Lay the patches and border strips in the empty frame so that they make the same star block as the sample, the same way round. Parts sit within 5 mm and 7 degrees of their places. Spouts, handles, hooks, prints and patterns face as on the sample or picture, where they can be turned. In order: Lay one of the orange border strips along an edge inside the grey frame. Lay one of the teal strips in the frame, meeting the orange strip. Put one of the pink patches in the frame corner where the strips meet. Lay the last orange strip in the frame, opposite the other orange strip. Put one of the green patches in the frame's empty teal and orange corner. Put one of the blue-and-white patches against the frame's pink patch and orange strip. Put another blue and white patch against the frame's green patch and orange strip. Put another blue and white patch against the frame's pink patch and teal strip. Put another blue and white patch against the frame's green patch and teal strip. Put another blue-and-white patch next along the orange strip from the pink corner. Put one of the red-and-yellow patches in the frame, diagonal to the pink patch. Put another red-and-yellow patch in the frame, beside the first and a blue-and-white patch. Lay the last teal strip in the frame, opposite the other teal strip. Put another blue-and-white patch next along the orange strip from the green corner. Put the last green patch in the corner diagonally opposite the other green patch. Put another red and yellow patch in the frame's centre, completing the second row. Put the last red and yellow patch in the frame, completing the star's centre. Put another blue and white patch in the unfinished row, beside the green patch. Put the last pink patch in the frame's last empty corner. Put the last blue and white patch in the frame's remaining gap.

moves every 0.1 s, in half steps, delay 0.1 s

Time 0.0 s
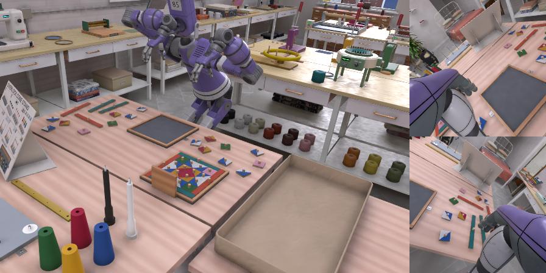C527 R440630721500600500424500435096t515488623i521606624m504606625r487607622e396585779 L507626640500600500576500565096t515512623i521394624m504394625r487393622e573629681

hold
R500494500e497504494 L500494500
R501478501e493506484 L501478501e490496490
R501462501499500501500e494498480 L501462501499500501500e484486484
R500452500e497488483 L500450500e483474486
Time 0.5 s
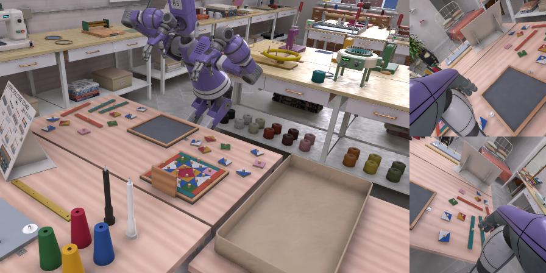C527 R440625721500600500424499435096t515488623i521606624m504606625r487607622e395585777 L507622641499600499576501565096t515512623i521394624m504394625r487393622e571627680

R500452500e500482489 L500452500e486466489
R500460500e500482492 L499458499e489468492
R499478499501500499500e497492492 L499478499501500499500e490482493
R499494499e497504492 L499494499e493496493
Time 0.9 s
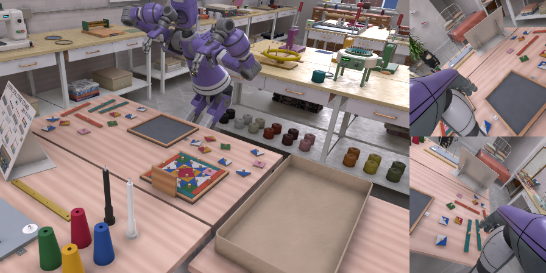C527 R440616721500600499424499435096t515488623i521606624m504606625r487607622e395582775 L507613641499600500576501565096t515512623i521394624m504394625r487393622e569621678

Le493504496
hold
hold
R500500500
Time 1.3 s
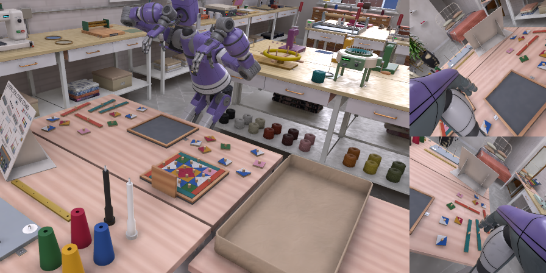C527 R440617721500600500424500435096t515488623i521606624m504606625r487607622e394582774 L507614640500600500576500565096t515512623i521394624m504394625r487393622e568622677

B502501503
B508505514
B517511530
B526518547
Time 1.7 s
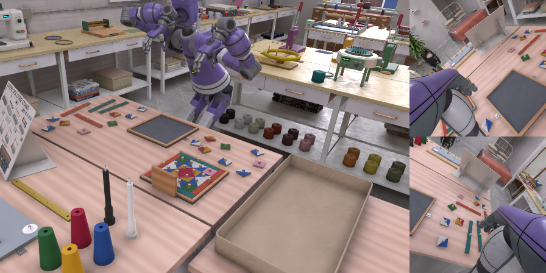C527 R442617713500600500428500431096t515488623i521606624m504606625r487607622e394582766 L514613637500600499572501569096t515512623i521394624m504394625r487393622e571622676

B532523559
B537526567
R501500499 B538527571
B537526570
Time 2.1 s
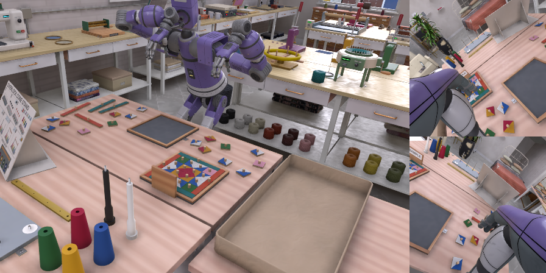C527 R453617684500600500442500418096t515488623i521606624m504606625r487607622e396582730 L538614623500600500558500582096t515512623i521394624m504394625r487393622e586622674

B534524564
B529520553
B521514538
B511507520
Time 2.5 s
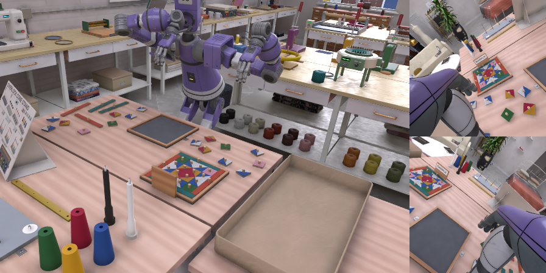C527 R465617665500600500454500411096t515488623i521606624m504606625r487607622e402582699 L558614616499600500546500589096t515512623i521394624m504394625r487393622e599622674

hold
hold
hold
hold
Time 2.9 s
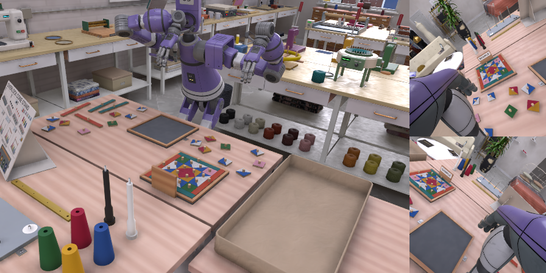C527 R465617666500600500455500411096t515488623i521606624m504606625r487607622e403582697 L558613617500600500545501589096t515512623i521394624m504394625r487393622e600622674

hold
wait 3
Lr500502500
Li501500500m501500500r500520501
Li502500500r501551487
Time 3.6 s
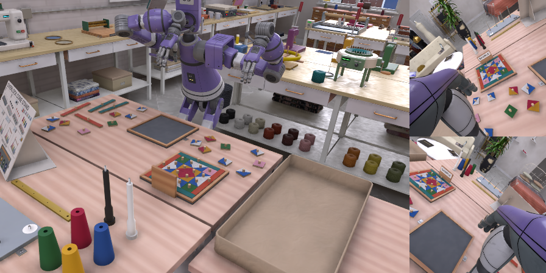C527 R465617666500600500455500411096t515488623i521606624m504606625r487607622e403582697 L558614617500600500545500589096t515512623i521394624m504394625r487399622e600622674

Li502500500m502500500r502562457
Lr502541448
Lr502514463
Lr501501484
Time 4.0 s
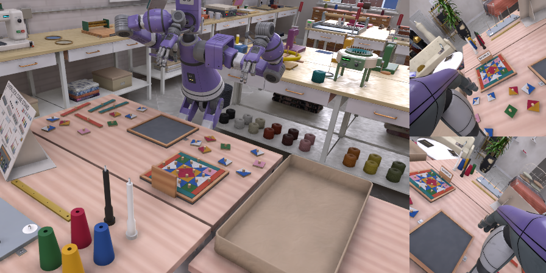C527 R465617666500600500455500411096t515488623i521606624m504606625r487607622e403582697 L558614617500600500545500589096t515512623i523394624m506394625r489460576e600622674

hold
Lr500499497
Rr500499500
Ri501500500m501500500r500480501
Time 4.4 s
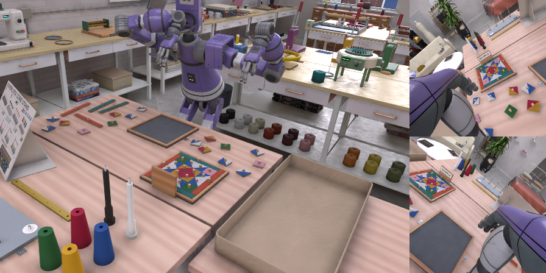C527 R465617666500600500455500411096t515488623i521606624m504606625r487606622e403582697 L558614617500600500545500589096t515512623i523394624m506394625r490460566e600622674

Ri502500500m502500500r501448487
Ri502500500r502438457
Rr502459447
hold
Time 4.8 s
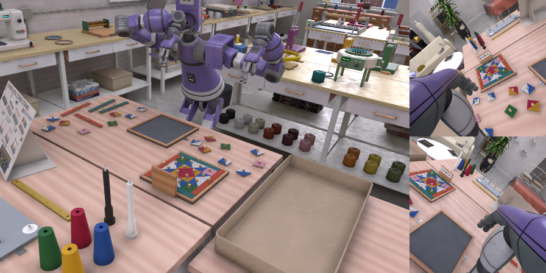C527 R465617666500600500455500411096t515488623i523605624m506606625r489541583e403582697 L558614617500600500545500589096t515512623i523394624m506394625r490459566e600622674

Rr501499487
Rr500500495
hold
R501502501501500499500
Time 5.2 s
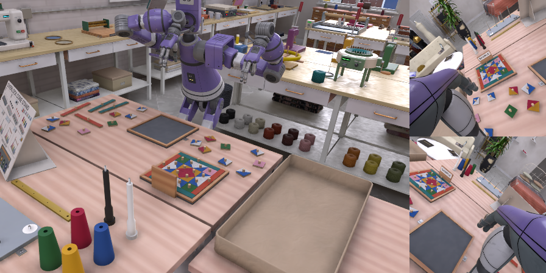C527 R465617666500600500455500411096t515488623i523606624m506606625r490540567e403582697 L558614617500600500545500589096t515512623i523394624m506394625r490459566e600622674

R504506504506500494500
R511514508510498487500e494510500
R517520514516498482500e490512501
R521524521521498476500e487518501
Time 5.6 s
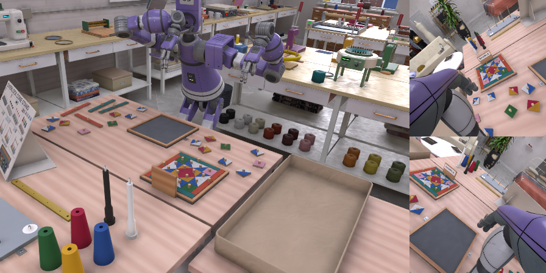C527 R468620668510599509456512411096t515488623i523606624m506606625r490540566e402584697 L558613617500600500545500589096t515512623i523394624m506394625r490459566e600622674

R528524528528498469500e482526501
R535524535533500462500e480534500
R544518541537502455500e476534504
R551510548542502449500e475538506
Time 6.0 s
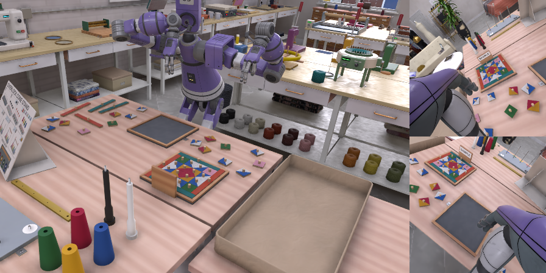C527 R476624676533590528463540416096t515488623i523606624m506606625r490540566e398590697 L558613617500600500545500589096t515512623i523394624m506394625r490459566e600622674

R554498554550506442500e473546507
R557482557557510435500e469552511
R555460550561516431500e469554514
R551436542568520426500e470560516
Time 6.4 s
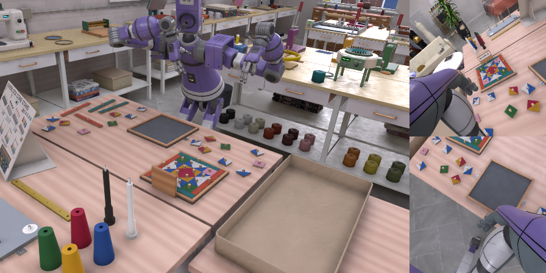C527 R489619688568551553485580442096t515488623i523606624m506606625r490540566e392600699 L558614617500600500545500589096t515512623i523394624m506394625r490459566e600622674

R541414527575524425500e470562518
R524398504581528422500e472566523
R506384477588534421500e472566528
R482380448593538421500e472570534
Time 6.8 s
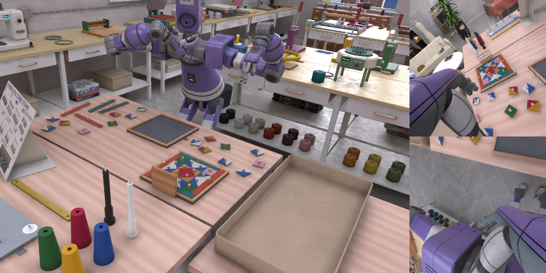C527 R495596689587478544528596493096t515488623i523606624m506606625r490540566e386612704 L558613617500600500545501589096t515512623i523394624m506394625r490459566e600622674

R453386414602542421500e473572538
R424406384606542422500e476570544
R397440360610542426500e479568547
R377480346615540428500e482564549
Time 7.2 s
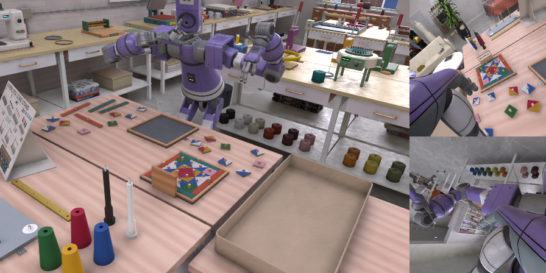C527 R481574665562424479577553536096t515488623i523606624m506606625r490540566e381626712 L558613617500600500545501589096t515512623i523394624m506394625r490459566e600622674

R360528337620540431500e483564554
R353576347620538434500e486558557
R347626361626536434500e487556561
R360666394622530438500e490548561
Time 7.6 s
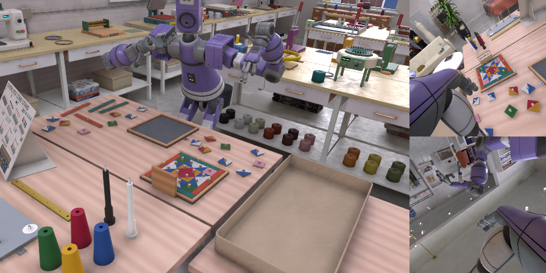C527 R449588630515457411594479526096t515488623i523606624m506606625r490540566e377637723 L558614617500600500545500589096t515512623i523394624m506394625r490459566e600622674

R367698426623530439500e493544564
R374704462615532451500e493532561
R356682489600540465500e491524559
R318640507585550472500e491514557
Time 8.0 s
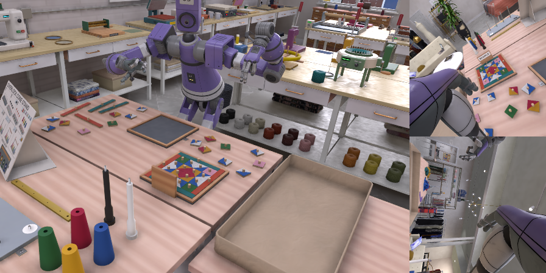C527 R415635620486542410577447463096t515488623i523606624m506606625r490540566e375644736 L558614617500600500545500589096t515512623i523394624m506394625r490459566e600622674

R286602527572560470500e491506554
R285578551562562466500e491500551
R298568575557562463500e493498549
R325558590550560462500e494496545
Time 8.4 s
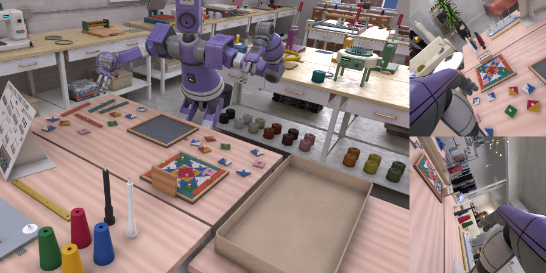C527 R371654633471581449537460416096t515488623i523606624m506606625r490540566e374644747 L558613617500600500545501589096t515512623i523394624m506394625r490459566e600622674

R349548600544558462500e496494541
R374540603538552465500e497494537
R397530603534546469500e497492534
R419522598530540470500e496490530
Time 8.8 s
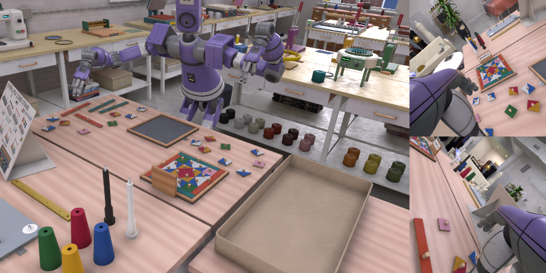C527 R347662656482597481497480402096t515488623i523606624m506606625r490540566e373643756 L558614617500600500545500589096t515512623i523394624m506394625r490459566e600622674

R435514588524536473500e497490525
R449510576520532477500e499492521
R463508562516524482500e499494516
R473504549513518484500e499494513
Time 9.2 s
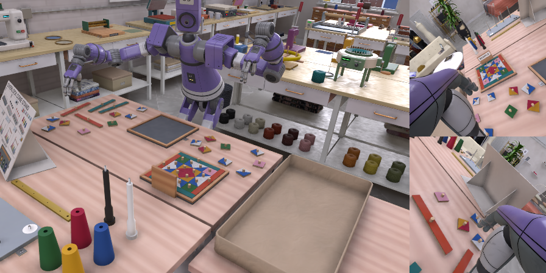C527 R339665670495600495477494403096t515488623i523606624m506606625r490540566e372641761 L558614617500600500545500589096t515512623i523394624m506394625r490459566e600622674

R483502537508514489500e500496508
R492500520506508494500
hold
hold
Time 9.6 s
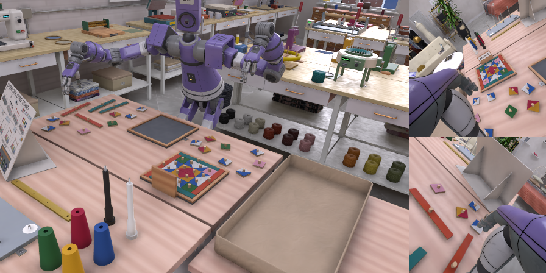C527 R337665676500600500470500405096t515488623i523606624m506606625r490540566e372641762 L558614617500600500545500589096t515512623i523394624m506394625r490459566e600622674

hold
R500508500t500502501i500495501m500498500 Lt500498501i500505501m500502500
R500520500t500507501i500489501m500492500 Lt500493501i500511501m500508500
R501536501t500511501i500486501m500488500 Lt500489501i501514501m500512500
R501548501t500512501i501488500m500488500 Lt500487501i501512500m500512500
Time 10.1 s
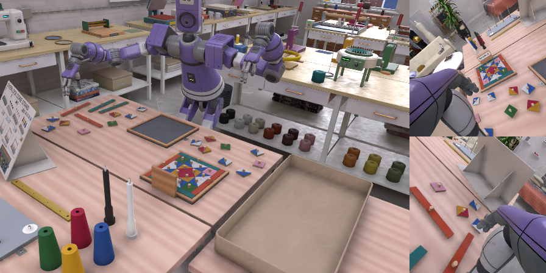C527 R337668676500600500470500405091t515493624i523597626m506601625r490540566e373642763 L558614617500600500545500589091t515507624i523403626m506399625r490459566e600622674

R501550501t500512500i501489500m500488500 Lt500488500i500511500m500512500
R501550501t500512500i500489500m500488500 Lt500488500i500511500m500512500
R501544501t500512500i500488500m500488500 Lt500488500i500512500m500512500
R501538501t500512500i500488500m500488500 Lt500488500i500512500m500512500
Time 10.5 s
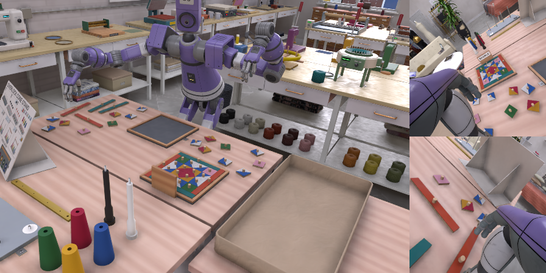C527 R337679676500600500470500405057t515510625i524580626m506583625r490540566e375646764 L558614617500600500545500589056t515490625i524420626m506417625r490459566e600622674

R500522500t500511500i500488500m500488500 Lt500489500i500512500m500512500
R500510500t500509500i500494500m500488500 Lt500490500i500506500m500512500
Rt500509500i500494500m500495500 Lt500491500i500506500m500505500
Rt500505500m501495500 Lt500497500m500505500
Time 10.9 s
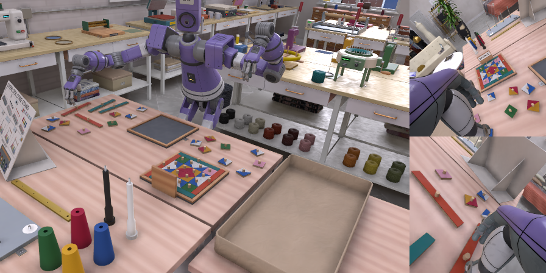C527 R337682676500600500470500405032t515522625i524569626m506569625r490540566e375647765 L558614617500600500545500589031t515477625i524431626m506431625r490459566e600622674

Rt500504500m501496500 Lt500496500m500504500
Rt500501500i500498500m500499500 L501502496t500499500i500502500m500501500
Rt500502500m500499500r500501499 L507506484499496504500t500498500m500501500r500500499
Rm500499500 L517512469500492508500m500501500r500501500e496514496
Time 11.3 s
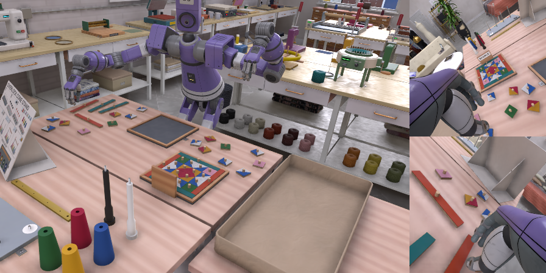C527 R337682676500600500470500405026t515526625i524565626m506567625r490540566e375647765 L559614616499600499545501590026t515474625i524435626m506433625r490459566e600622674

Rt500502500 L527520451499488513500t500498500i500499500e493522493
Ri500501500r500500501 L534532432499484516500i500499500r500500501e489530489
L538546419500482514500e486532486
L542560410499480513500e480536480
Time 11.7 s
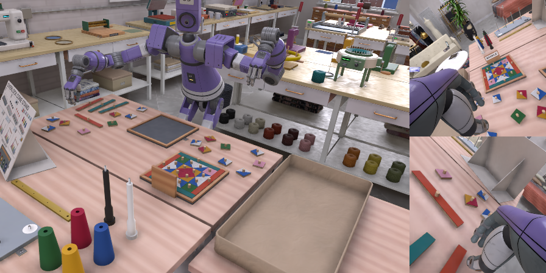C527 R337682676500600500470500405024t515527625i524566626m507566625r490541566e375647765 L564619605490599499536505593023t515473625i524434626m506434625r490460566e598628672

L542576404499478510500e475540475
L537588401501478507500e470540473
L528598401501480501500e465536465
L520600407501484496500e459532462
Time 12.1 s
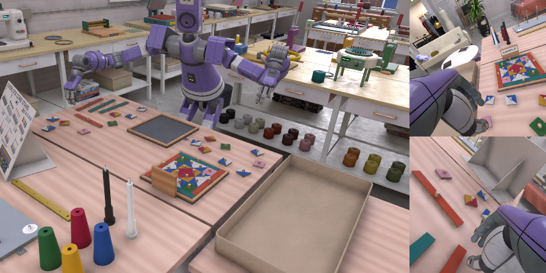C527 R337682676500600500470500405024t515527625i524566626m507566625r490541566e375647765 L572635585483599498521505598023t515473625i524434626m506434625r490460567e592635666

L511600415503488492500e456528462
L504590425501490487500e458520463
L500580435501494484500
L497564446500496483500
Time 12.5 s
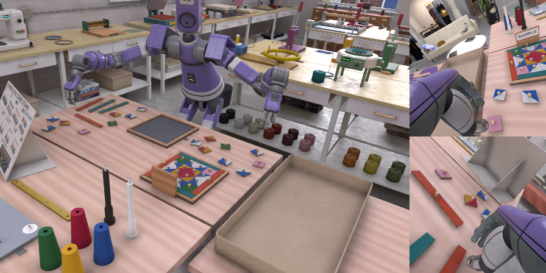C527 R337682676500600500470500405024t515527625i524566626m507566625r490541566e375647765 L574655568489599500514502599023t515472625i524434626m506434625r490460567e583639658

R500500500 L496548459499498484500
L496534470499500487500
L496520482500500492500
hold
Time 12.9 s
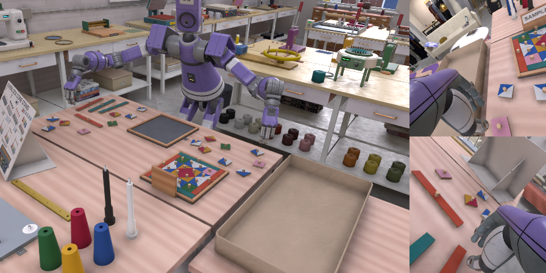C527 R337682676500600500470500405024t515527625i524566626m507566625r490541566e375647765 L574664560499600500513500599023t515472625i524434626m506434625r490460567e578639654

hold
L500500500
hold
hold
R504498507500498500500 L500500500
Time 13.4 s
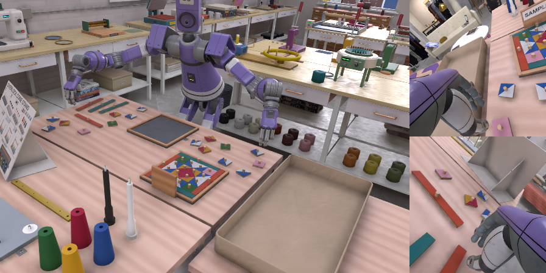C527 R337682676500600500470500405024t515527625i524566626m507566625r490541566e375647764 L574665560500600500513500599023t515472625i524434626m506434625r490460567e578639653

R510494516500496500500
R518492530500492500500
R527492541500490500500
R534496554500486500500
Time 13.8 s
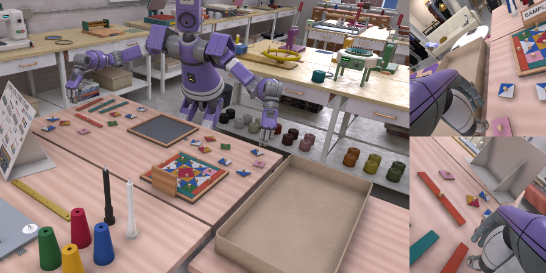C527 R340681682500600500475500403024t515527625i524566626m507566625r490541566e375644772 L574665560500600500513500599023t515472625i524434626m506434625r490460567e578639654

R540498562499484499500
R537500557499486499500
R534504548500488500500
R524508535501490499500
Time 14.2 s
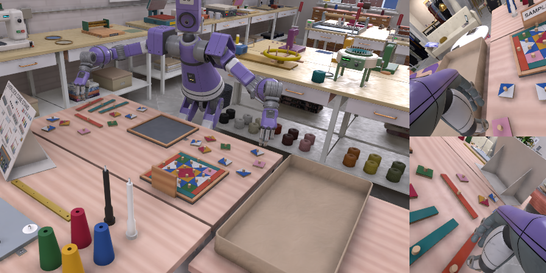C527 R348680693499600499485499401024t515527625i524566626m507566625r490541566e378639786 L574665560500600500513500599023t515472625i524434626m506434625r490460567e578639654

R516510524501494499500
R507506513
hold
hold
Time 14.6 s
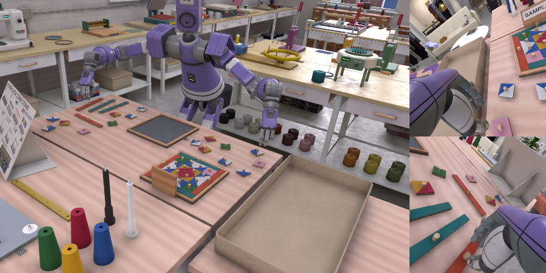C527 R350682697500600499488499401024t515527625i524566626m507566625r490541566e380641788 L574665560500600500513500599023t515472625i524434626m506434625r490460567e578639654

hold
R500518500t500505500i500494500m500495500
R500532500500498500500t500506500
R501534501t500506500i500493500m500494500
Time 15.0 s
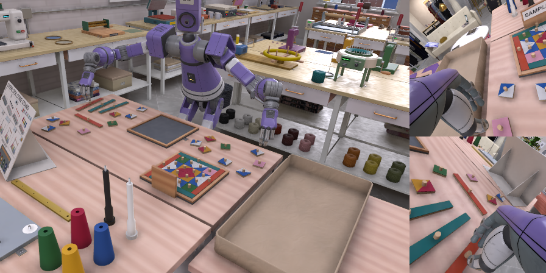C527 R350686697500600500488500401014t515532625i524561626m507561626r490541566e381642788 L574665560500600500513500599023t515472625i524434626m506434625r490460567e578639654

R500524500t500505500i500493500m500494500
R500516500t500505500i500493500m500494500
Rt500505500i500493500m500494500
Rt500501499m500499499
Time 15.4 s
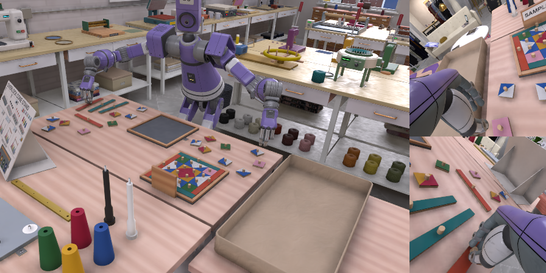C527 R350688696500600499488499401005t515536625i524555627m507556626r490541566e381643788 L574665560500600500513500599023t515472625i524434626m506434625r490460567e578639654

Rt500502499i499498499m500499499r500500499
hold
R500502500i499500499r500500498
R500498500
